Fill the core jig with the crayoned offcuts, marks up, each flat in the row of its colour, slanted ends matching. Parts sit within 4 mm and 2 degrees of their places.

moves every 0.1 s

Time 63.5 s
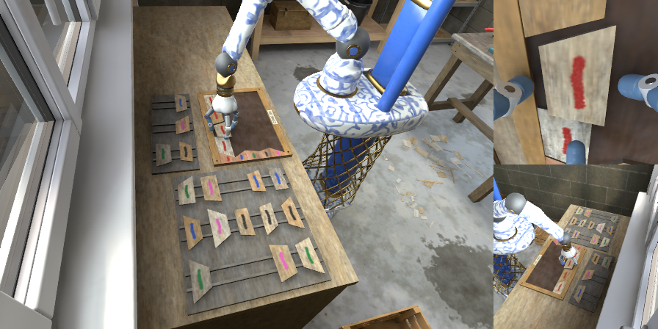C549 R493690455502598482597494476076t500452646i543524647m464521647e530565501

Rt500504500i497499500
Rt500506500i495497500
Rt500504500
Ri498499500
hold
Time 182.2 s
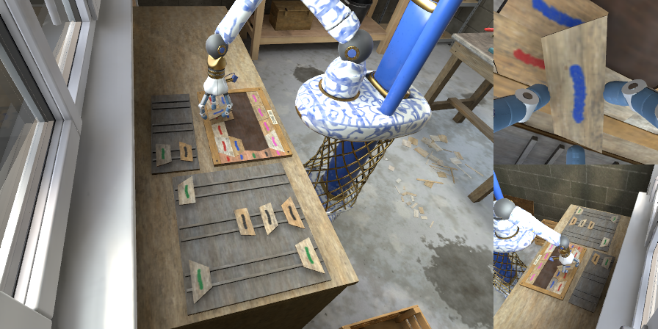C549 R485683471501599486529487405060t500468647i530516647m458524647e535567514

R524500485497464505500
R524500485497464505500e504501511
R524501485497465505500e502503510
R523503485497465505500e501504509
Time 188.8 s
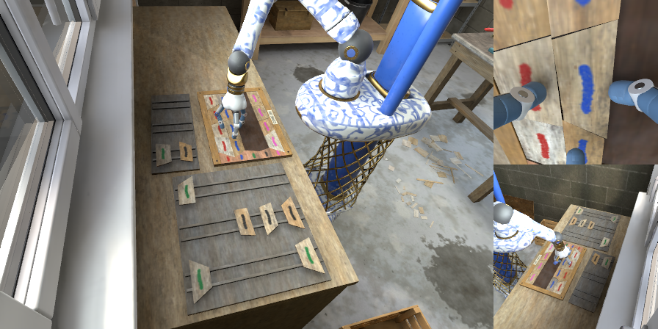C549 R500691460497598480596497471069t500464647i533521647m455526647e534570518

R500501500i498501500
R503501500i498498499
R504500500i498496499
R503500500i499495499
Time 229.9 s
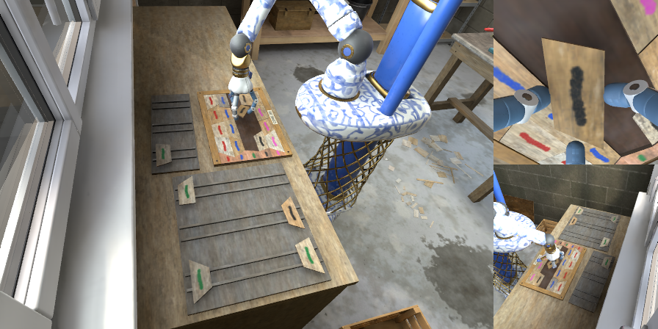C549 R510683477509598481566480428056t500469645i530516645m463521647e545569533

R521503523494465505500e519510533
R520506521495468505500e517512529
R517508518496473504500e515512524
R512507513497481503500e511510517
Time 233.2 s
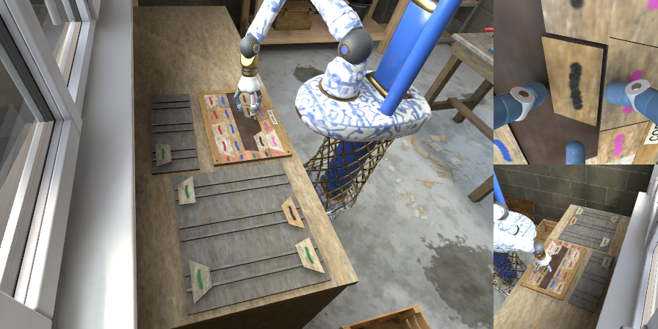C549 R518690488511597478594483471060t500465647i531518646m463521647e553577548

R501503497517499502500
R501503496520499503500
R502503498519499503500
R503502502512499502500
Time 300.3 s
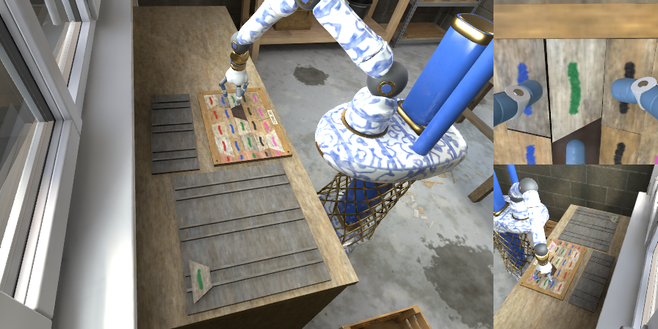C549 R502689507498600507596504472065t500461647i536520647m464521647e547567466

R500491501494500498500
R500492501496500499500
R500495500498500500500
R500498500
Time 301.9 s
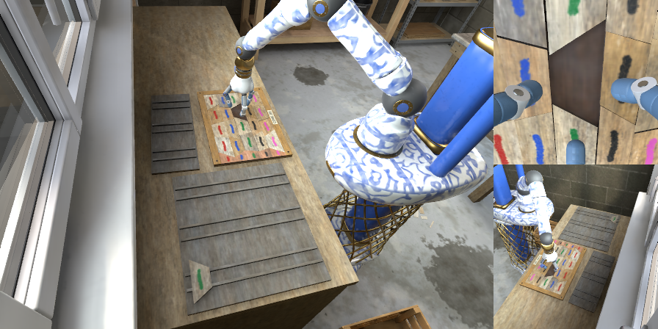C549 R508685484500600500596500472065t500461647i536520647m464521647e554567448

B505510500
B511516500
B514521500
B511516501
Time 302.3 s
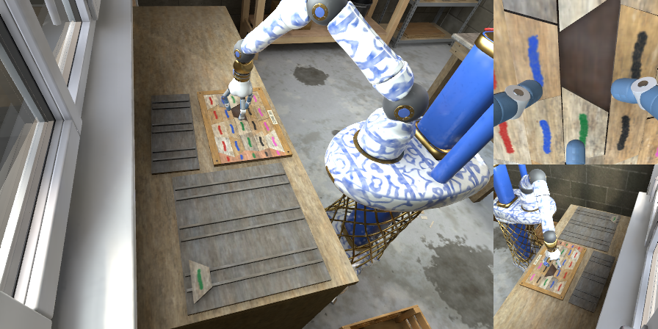C549 R505685478500600500596500472065t500461647i536520647m464521647e552567441

hold
hold
hold
R500500499
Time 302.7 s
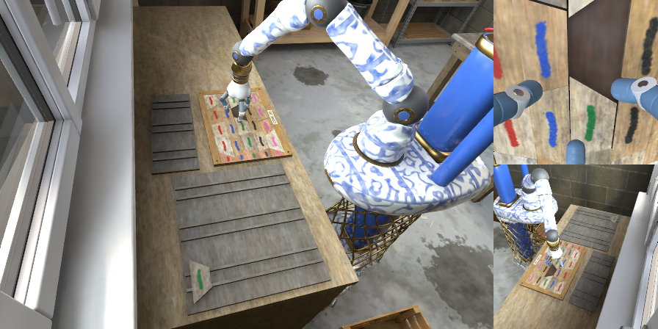C549 R505685476500600500596500473065t500461647i536520647m464521647e551567439

hold
hold
hold
R499496493500496500500
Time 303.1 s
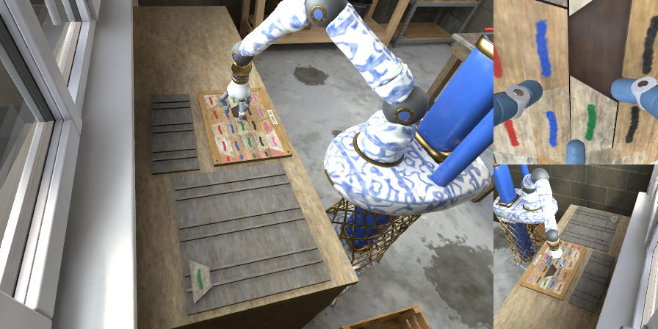C549 R505685476500600500596500473065t500461647i536520647m464521647e551567439

R498492484500491500500
R497493471500484500500
R496496460500477500500
R494498449500470500500
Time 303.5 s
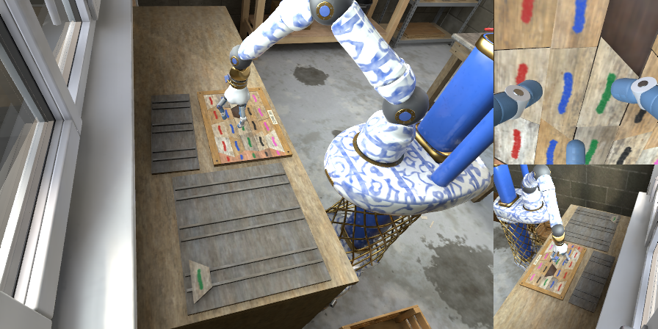C549 R503683463499600500600501499065t500461647i536520647m464521647e552563434

R493499441500466500500
R493500437500464500500
R493500437500464500500e499495478
R492500438500465500500e499497480
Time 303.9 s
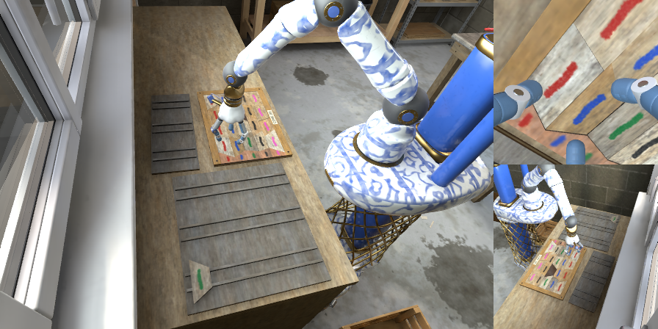C549 R498683437499600500588501548065t500461647i536520647m464521647e552560424

R493500437500465500500e498500479
R493500437500464500500e497502478
R493500437500464500500e496503478
R492500438500465500500e495505479
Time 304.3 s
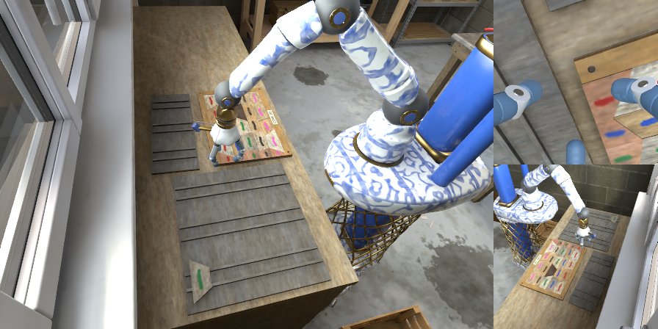C549 R494683412499600500552500585065t500461647i536520647m464521647e550560415

R493500438500465500500
R493499437500464500500
R493500437500464500500
R493500438500465500500
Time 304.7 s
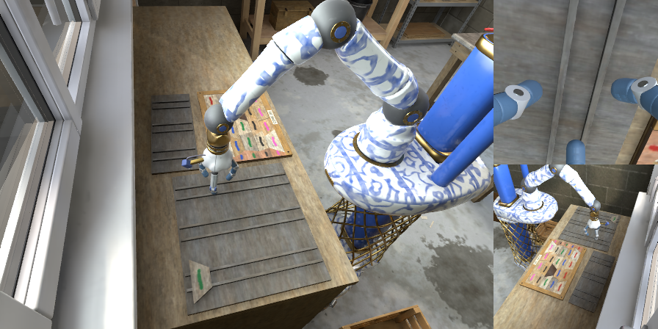C549 R490683386500600500503500600065t500461647i536520647m464521647e547564405

R493500438500464500500
R493499437500464500500
R493500438500465500500e491522479
R493500438499465500500
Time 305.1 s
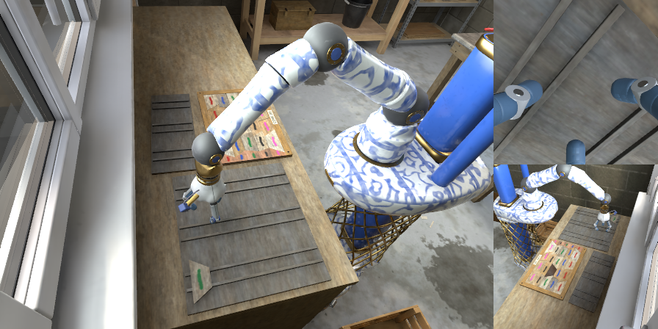C549 R486683360500600501453499588065t500461647i536520647m464521647e543571395

R493500438499464500500
R493502438500464501500
R493505439500465501500
R494508445500469500500
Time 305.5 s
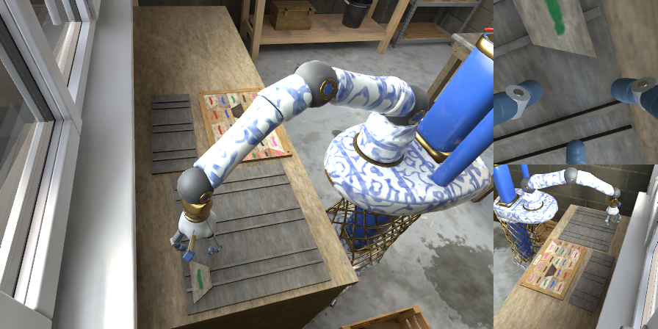C549 R482684335500600500416500554065t500461647i536520647m464521647e540586383

R495509453500474500500
R496507466499481501500
R497505479499487501500
R498502490
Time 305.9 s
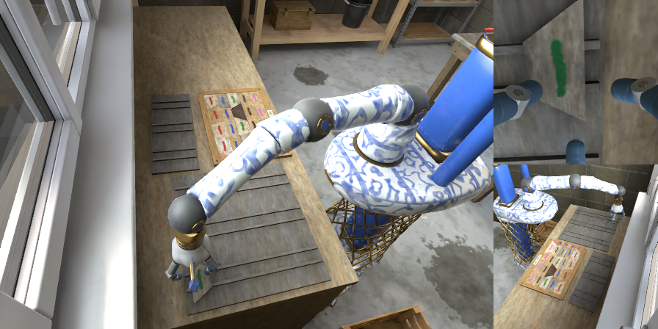C549 R480687323500600500405500531065t500461647i536520647m464521647e541601372

R499501496500498501500
R499499499
hold
R500500500
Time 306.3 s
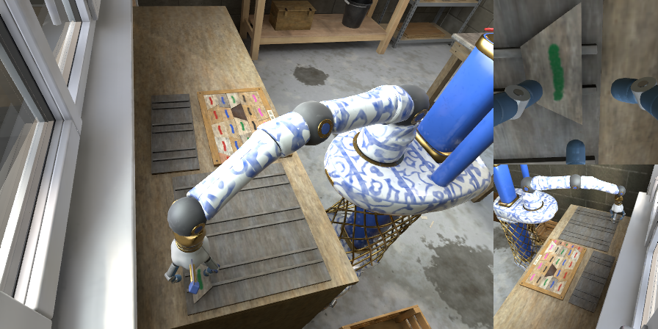C549 R480687322500600500405500530065t500461647i536520647m464520647e541602371

hold
R501499500
R505498499499500499500
R510498499499499499500
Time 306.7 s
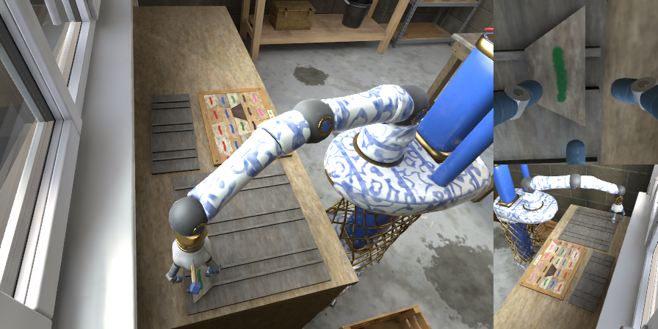C549 R481687322500600500405500530065t500461647i536520647m464521647e541601371

R512500499500499499500
R512501499500499499500
R508502499
hold
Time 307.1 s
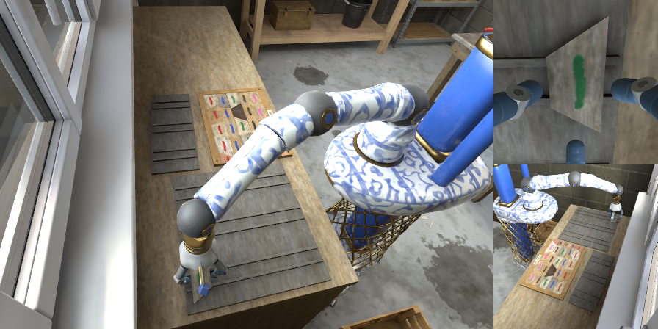C549 R485688321501600500404501529065t500461647i536520647m464520647e542597372

hold
hold
R501502500
R501505501500501500500
R500506501
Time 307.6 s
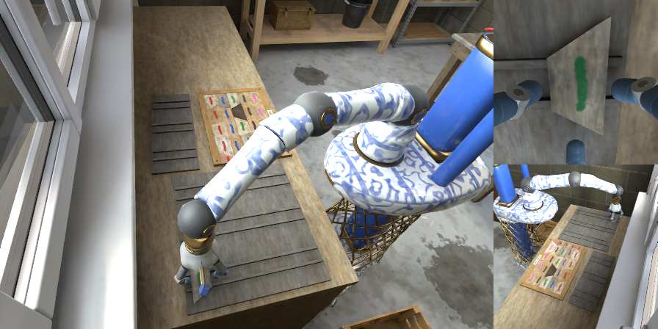C549 R485689321501600500405501530065t500461647i536520647m464520647e541597372

R500505501
R500506500
R500507500
R500506500
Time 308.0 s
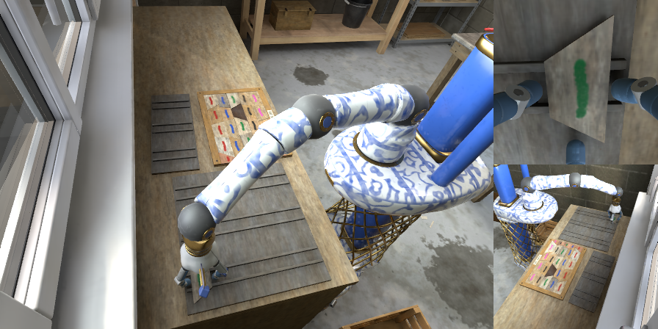C549 R485692321501600500405501530065t500461647i536520647m464521647e541599372

R500505500
hold
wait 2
Rt500504500i497498500
hold
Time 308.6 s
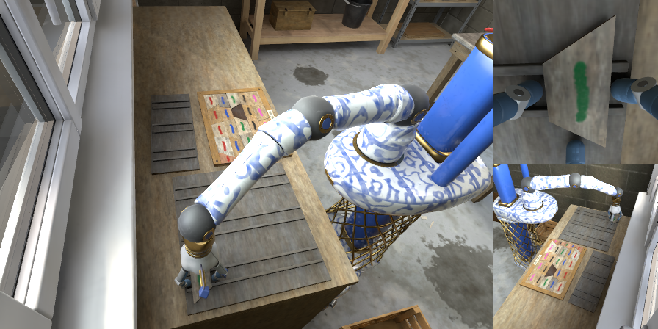C549 R485693321501600500405501530064t500462647i535520647m464520647e541600372

Ri497499500
hold
Ri498499500
Ri497499500
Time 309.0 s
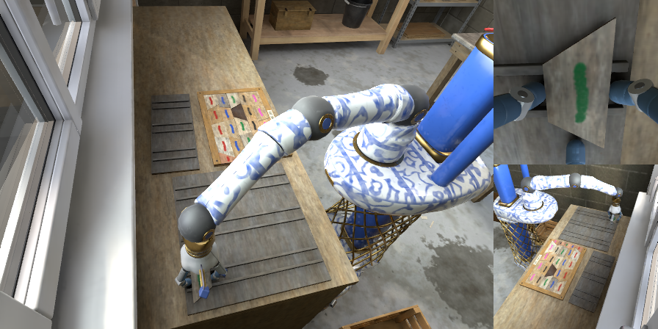C549 R485693321501600500405501530061t500464647i533519647m464520647e541600372

Ri497498500
Rt500501500
Ri498497499
Rt500502500i499497499
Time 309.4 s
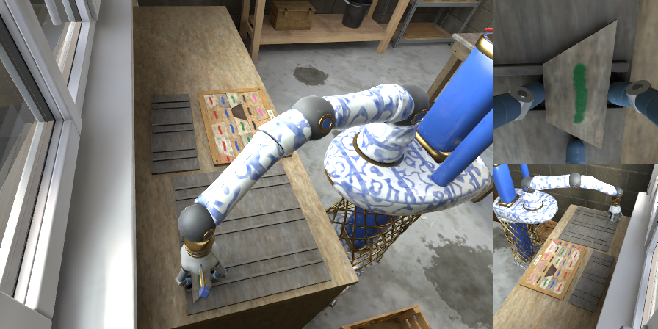C549 R485693321501600500405501530060t500464647i532519647m464520647e541600372

Ri500497499
Rt500503499i502497499
hold
R500497501
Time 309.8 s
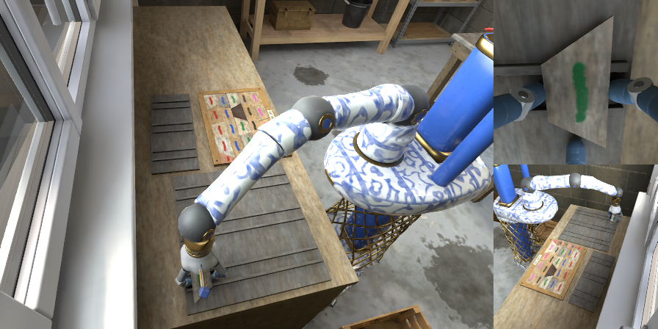C549 R485693321501600500405501530061t500465646i534518646m464520647e541600372

R500493501
R500487500
R500486500500500499500
R500490500
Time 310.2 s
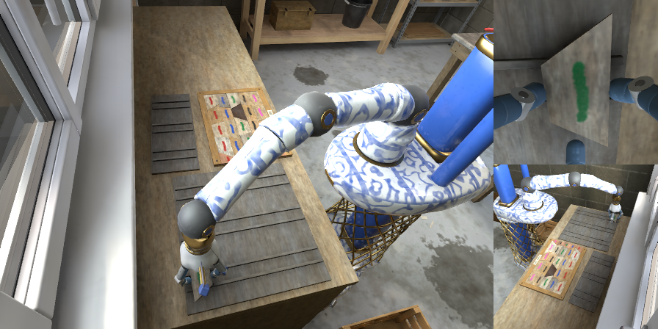C549 R485688321502600499405502530061t500465646i535518646m464520647e541597372

hold
hold
hold
R501496507500504500500
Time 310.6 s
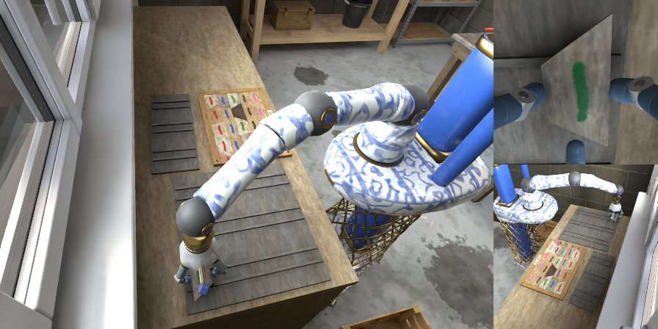C549 R485687321502600499405502530061t500465646i535518646m464520647e542597372

R502492516499508500500
R503489529499515500500e496469526
R505490540499522499500
R506493550499527498500
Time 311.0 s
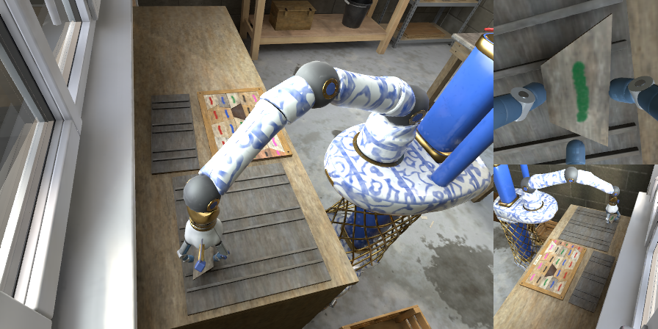C549 R487684334502600498415503553061t500465646i535518646m464520647e541585382

R507497557498531498500
R507499561498533498500
R508500562499534497500
R508500562499534497500
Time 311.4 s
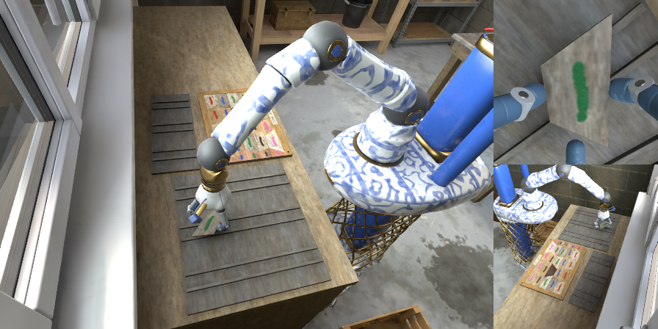C549 R492683359502600494449506586061t500465646i535518646m464520647e543571396

R507500561499533497500
R507500561499533496500e506484533
R507500561499533496500
R507500561499533496500
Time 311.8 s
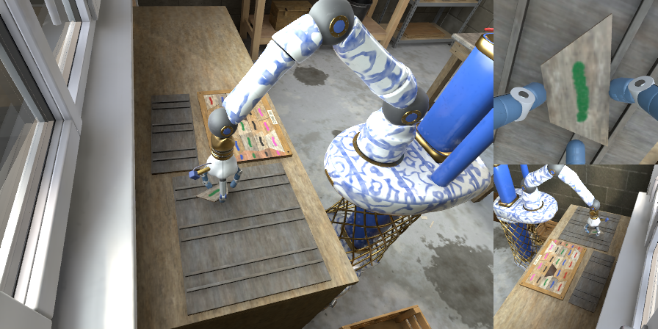C549 R496683384503600491495510599061t500465646i535518646m464520647e547564409

R507499562499533496500
R507500562500533495500
R507500561500533495500
R507500561500533495500
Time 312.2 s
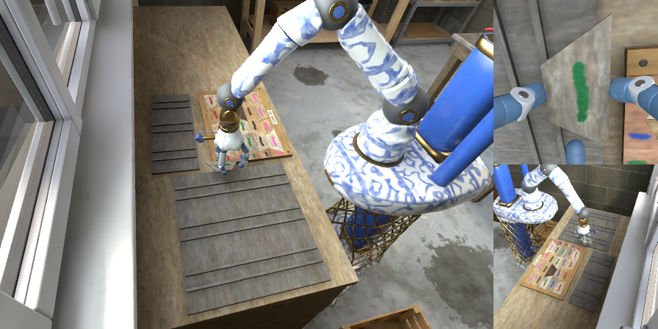C549 R500683409504599488542510590061t500465646i535518646m464520647e551560420

R508500561499533495500e506499529
R508500562499533495500e505501530
R508500561500533494500e505503527
R507500561500532494500
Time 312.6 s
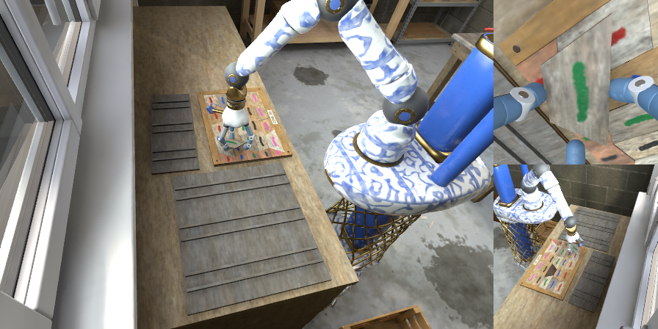C549 R504683434505599484580506560061t500465646i535518646m464520647e554560432

R507500561500532494500
R507500562500533494500
R508500561501533493500
R508501561501533493500
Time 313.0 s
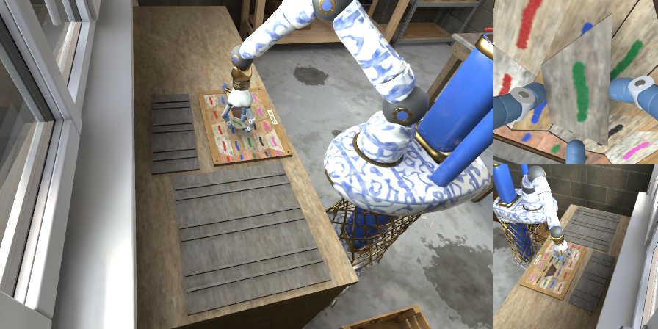C549 R508683460506598481599497517061t500465646i535518646m464520647e555564441

R507502559501532493500
R506505554500528494500e498520525
R505507546500524495500e499520523
R504507533501518496500e499516517
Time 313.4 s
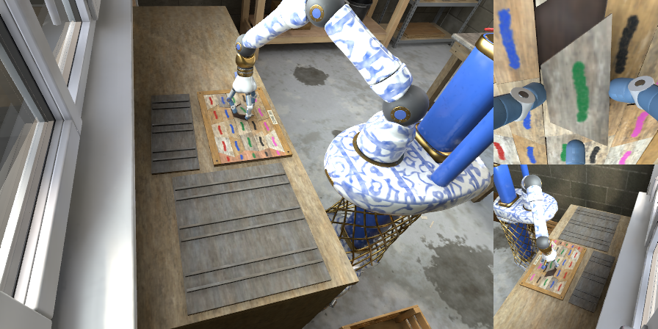C549 R512686480506597478597489478061t500465646i535518646m464520647e554572451

R503505521501511497500e498511509
R502503511501506499500
hold
hold
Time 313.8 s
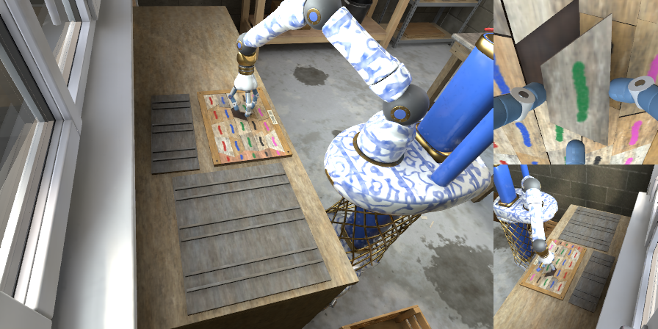C549 R513687484506597478595487470061t500465646i535518646m464520647e554575453

hold
R491503499
R484505500500499501500
R485507500
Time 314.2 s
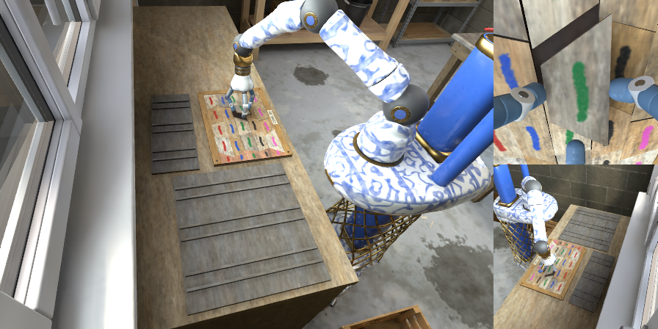C549 R508688484506597478595488471061t500465646i535518646m464520647e552577453

R491506500500500501500
R496504500
R499503500
R500502500
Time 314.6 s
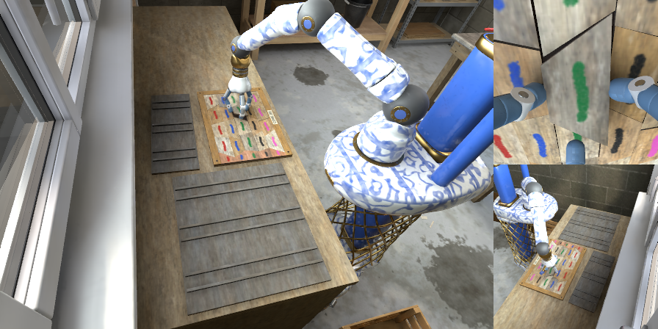C549 R507690485505597478595488471061t500465646i535518646m464520647e551580454

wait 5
R501500500
hold
R500500500
hold
hold
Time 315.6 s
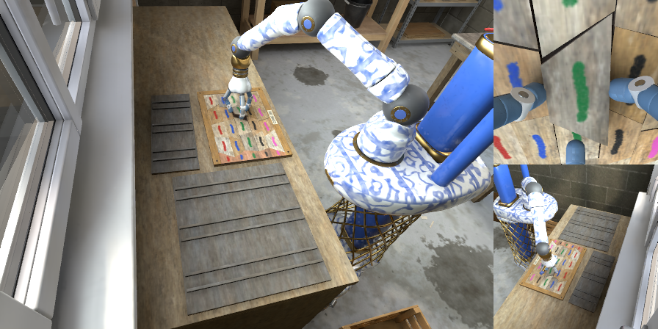C549 R507690484505597478595488471061t500465646i535518646m464520647e551580454

hold
Rt500493500i503502500m505497500
Rt500490500i504503500
Rt500490500i505503500m504498500
Rt500499500i501501500
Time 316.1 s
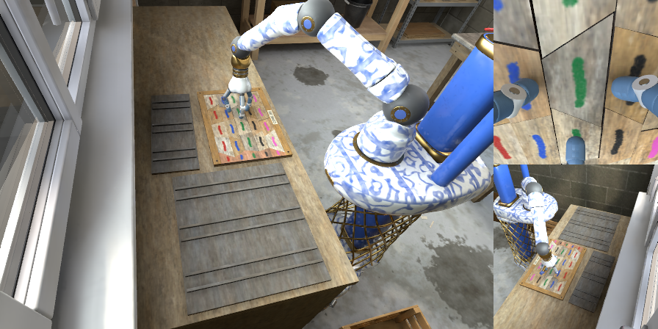C549 R507690484505597478595488471066t500456646i538520646m469518647e551580454

Rt500504500i498500500
hold
Rt500503500
hold
Ri499501500
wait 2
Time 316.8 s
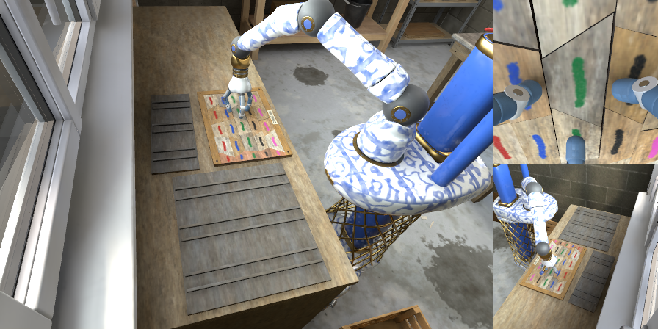C549 R507690484505597478595488471062t500460646i536521646m469518647e551580454

R500495500t500495500i503502500m492505500
R500490500t500489500i508504500m487507500
R500485500501500500500t500484500i512507501m484509500
R501483499503500501500t500483500i515508501m483509500
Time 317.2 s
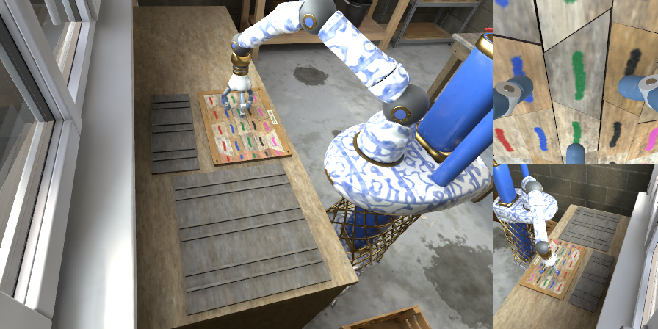C549 R507687485505598479595489471083t500450647i543525647m458524647e552577453

R501479499505500502500t500486500i513508500m486508500
R500475499506500502500
R500470499508500502500t500496500
R500466499509500502500
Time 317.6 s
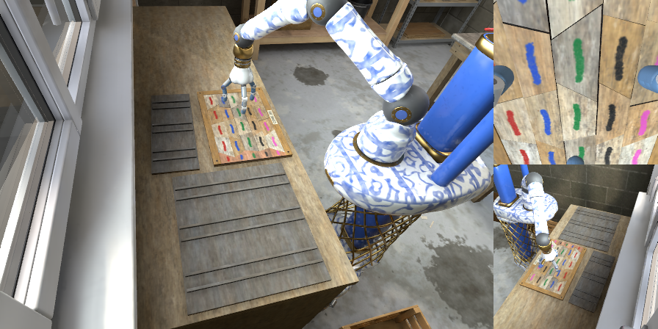C549 R507677484503599487595494470112t500436647i555532647m444532647e554568447

R500463499509500502500
R500462499507500502500
R500458500505500501500
R500458500504500500500
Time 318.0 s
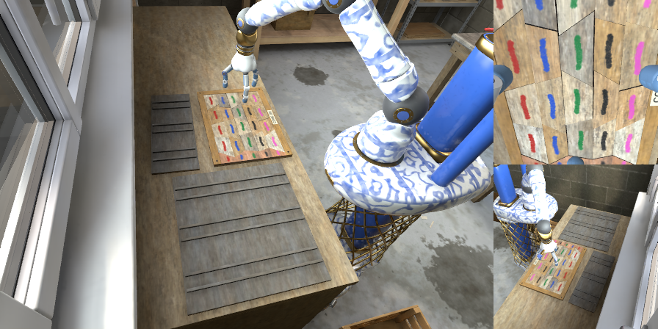C549 R507661485500600498595500469113t500436647i556533647m444532647e559557439

R500471500502500500500e511488494
R500489500
hold
hold
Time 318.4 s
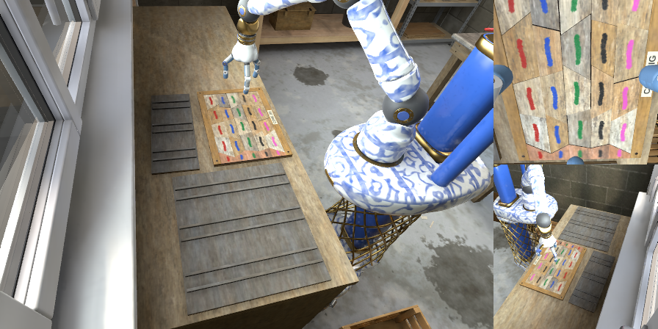C549 R507654485500600500595500469113t500436647i556533647m444532647e562554437

hold
hold
hold
hold
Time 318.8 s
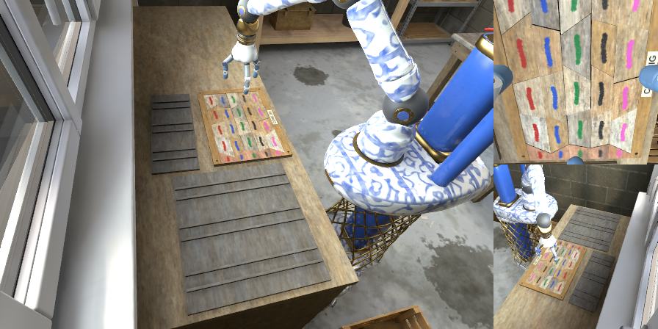C549 R507654485500600500595500469113t500436647i556533647m444532647e562554437

hold
hold
hold
hold
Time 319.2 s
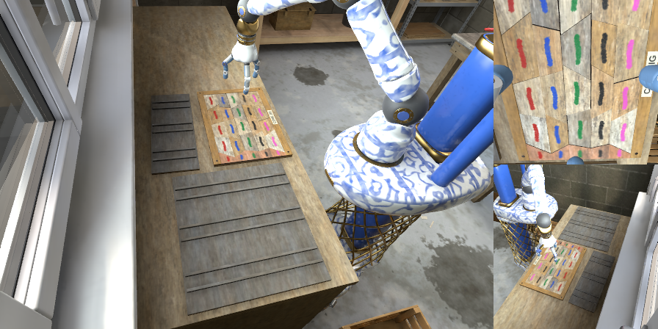C549 R507654485500600500595500469113t500436647i556533647m444532647e562554437

done
